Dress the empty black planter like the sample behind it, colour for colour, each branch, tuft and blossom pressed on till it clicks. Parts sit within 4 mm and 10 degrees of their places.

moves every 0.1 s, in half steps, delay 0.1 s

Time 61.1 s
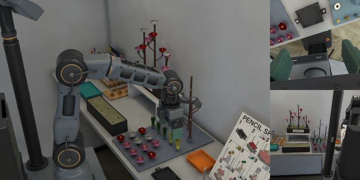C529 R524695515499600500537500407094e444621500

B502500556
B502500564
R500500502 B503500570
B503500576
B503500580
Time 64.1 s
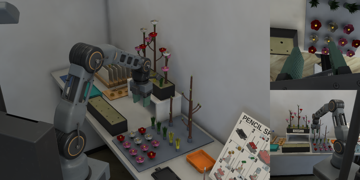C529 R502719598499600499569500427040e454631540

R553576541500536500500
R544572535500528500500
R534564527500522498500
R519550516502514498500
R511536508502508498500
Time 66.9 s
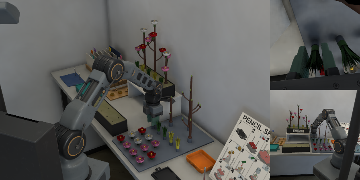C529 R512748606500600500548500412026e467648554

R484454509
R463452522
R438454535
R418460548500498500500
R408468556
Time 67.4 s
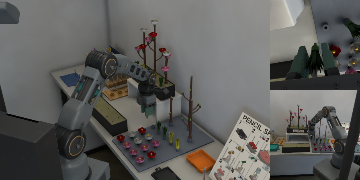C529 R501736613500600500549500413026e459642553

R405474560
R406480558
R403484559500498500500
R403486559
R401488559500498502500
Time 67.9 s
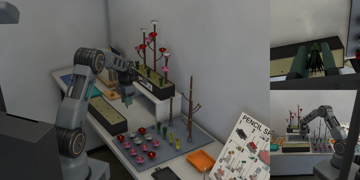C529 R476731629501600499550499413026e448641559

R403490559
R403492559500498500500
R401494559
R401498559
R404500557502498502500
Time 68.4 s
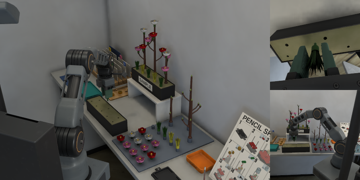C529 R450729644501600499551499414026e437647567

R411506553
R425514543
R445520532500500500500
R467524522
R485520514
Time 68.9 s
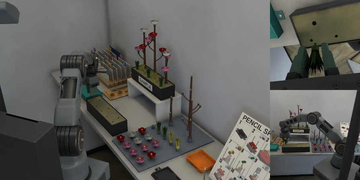C529 R433733654500600499551499414026e430655574

hold
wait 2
R500500500
hold
R498508500
R498514500
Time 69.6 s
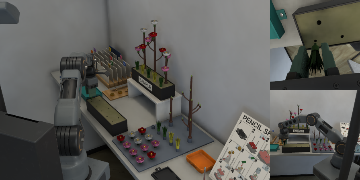C529 R432734655500600499551500414026e430656575

R500520500
R500520500
R500522498
R500520500
R500520500
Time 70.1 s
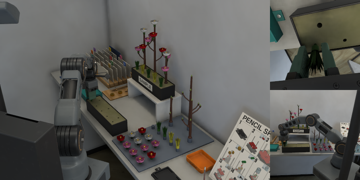C529 R432739655500600499551499414026e430658576

R500520500
R500528500
R498536500
R498538500
R498534500
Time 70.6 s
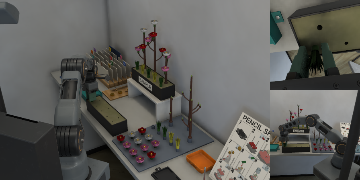C529 R432741655500600500551500414026e430659576

R498516500
R498500500
R498496500
hold
hold
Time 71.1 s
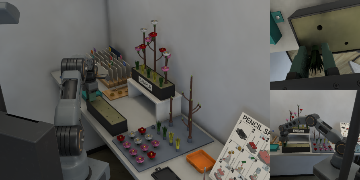C529 R432741655500600500551500414026e430658576

R500500500500500500500
hold
hold
hold
R500500500
hold
hold
hold
R500500500500500500510
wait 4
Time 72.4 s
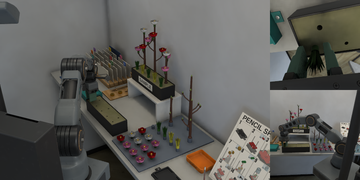C529 R432741655500600500551500414036e430658576

hold
R500494500
R498472500
R498450500498500500500
R503440496
R512448490
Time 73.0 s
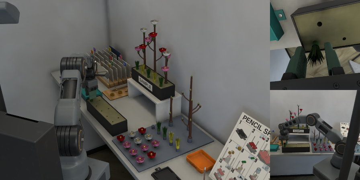C529 R432734655500600499551500414036e430655574

R533456474
R556468453
R577480439
R586492431
R591500427
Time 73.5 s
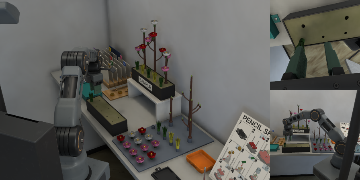C529 R442725646500600499551500414036e434646567

R591504426
R591508426
R591510427500502500500
R591512427
R591512426
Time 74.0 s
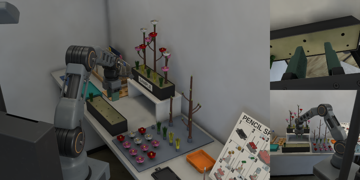C529 R468727625499600500551500414036e445636553

R589512425
R589510427500502498500
R589512427
R589512425
R589512425
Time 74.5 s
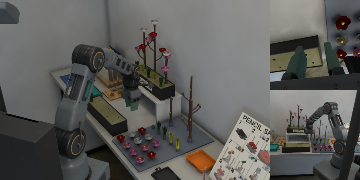C529 R492730606499600500550501413036e453634545

R589510425498502500500
R589512425
R589512425
R587512425
R583514428
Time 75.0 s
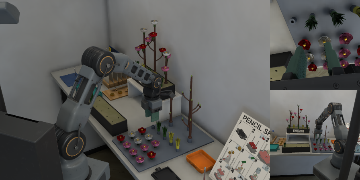C529 R515733587499600500549500413036e464636539

R573516436
R561518448
R539520465
R524520480
R510512492
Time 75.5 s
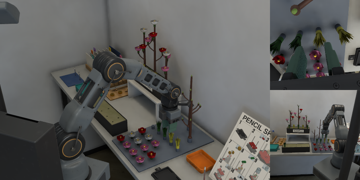C529 R530737573499600500549500413036e472639536

hold
hold
hold
R500516500
R500534500
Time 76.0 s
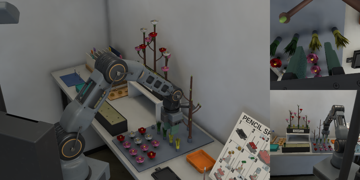C529 R531738572500600500549500413036e472640536

R500546500
R502546502
R500538500
R500526500
R500514500
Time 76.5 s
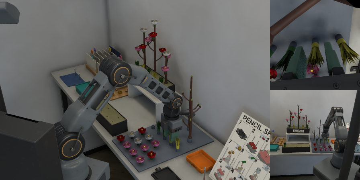C529 R531749572499600500549500413036e476644538

hold
hold
hold
R498500500500500500464
hold
R500500500
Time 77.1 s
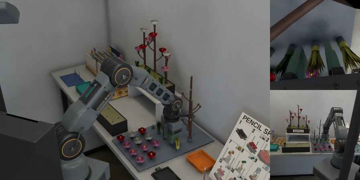C529 R531750572499600500549500413036e476645539

hold
hold
hold
R500496500
R500482500
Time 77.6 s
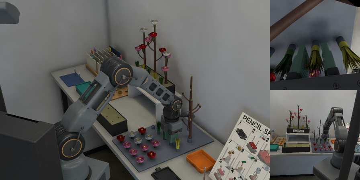C529 R531750573499600500549500413026e476645539

R498466500
R489454502
R476450508
R453448522
R428452535
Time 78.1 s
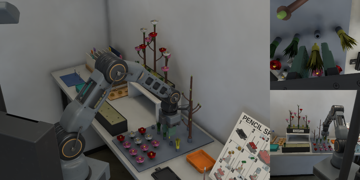C529 R526739574500600500549500413026e469638536

R414460549
R408470556
R409478562500498502500
R408484566
R410486569
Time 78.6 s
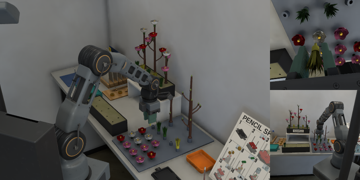C529 R503731589500600499550499413026e456632539

R412488569502498500500
R411492571
R411494573
R413494573
R415496574500498500500
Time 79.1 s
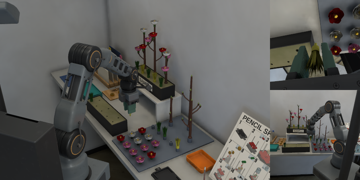C529 R480729607500600500550500414026e447632545

R415498574
R415498576
R415498576502498502500
R415500574
R415506574
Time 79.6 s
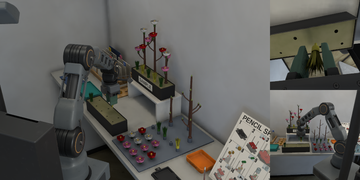C529 R458728626500600499552500414026e440636555

R418510570
R430514560
R444518549
R461522533
R478522520
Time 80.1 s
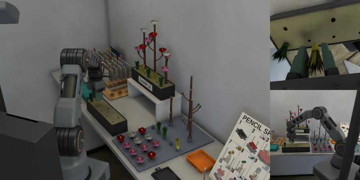C529 R441732641500600499552500415026e433644565

R492514509
hold
R500500500
hold
R500500500
R500506500
R500514500
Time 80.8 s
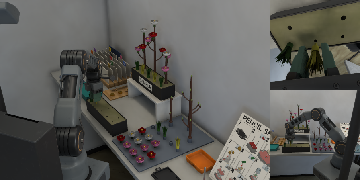C529 R440735642500600500552500414026e433646567

R500520500
R500522500
R500520500
R500520500
R500520500
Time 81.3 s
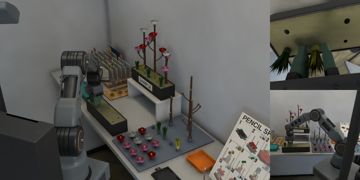C529 R440740642500600500552500414026e433648568

R500520500
R500528500
R500536500
R500536500
R500532500
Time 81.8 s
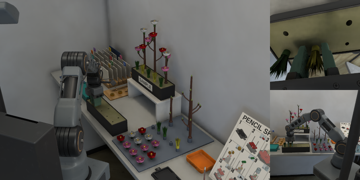C529 R440741642499600501552502415026e433648569

R500516500
R500500500
R498496500
hold
hold
R500500500500500500500
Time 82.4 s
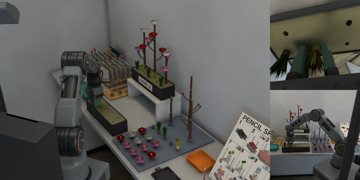C529 R440741642499600501552501414026e433648568

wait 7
R500500500500500500510
hold
hold
hold
hold
hold
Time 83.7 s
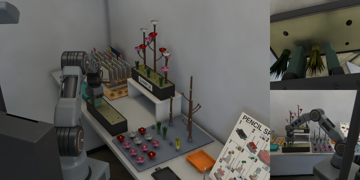C529 R440741642499600501552501414036e433648568

R500494500
R500472500496500499500
R500450498
R505442497
R514446490
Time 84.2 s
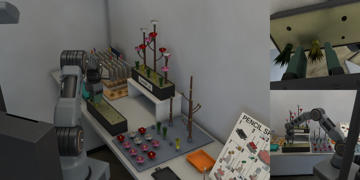C529 R440733642499600499552500414036e433645566

R535458478
R558470462
R581484448
R593496440
R597506437500502498500
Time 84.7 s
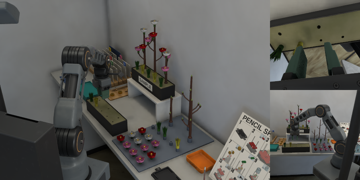C529 R456726631499600500552500414036e439638557

R599510439
R601512440
R600514441498502500500
R600514441
R600514443500502500500
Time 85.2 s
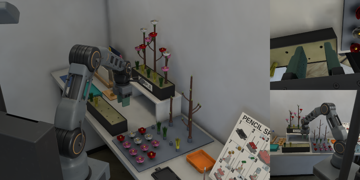C529 R482729616500600500550500414036e449636551

R600514443500502500500
R600514441
R600516443498502498500
R595518447
R582520452
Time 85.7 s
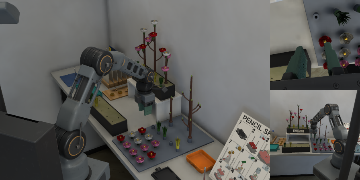C529 R508733601500600500549500413036e461638547

R566522462
R546524474
R527522487
R511514494
hold
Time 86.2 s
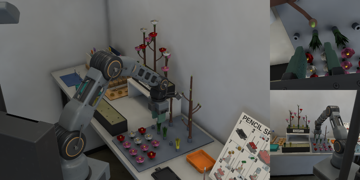C529 R519738595500600499549500413036e467641546

hold
R498502502
R498516502
R500532502
R500544502
R500546500
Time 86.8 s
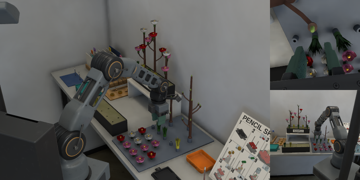C529 R519743595500600499549499413036e469644548

R500538500
R500528500
hold
hold
R500500500
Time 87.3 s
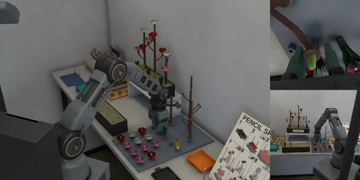C529 R518750595500600499549499413036e470647549

hold
R500500500500500500464
hold
hold
hold
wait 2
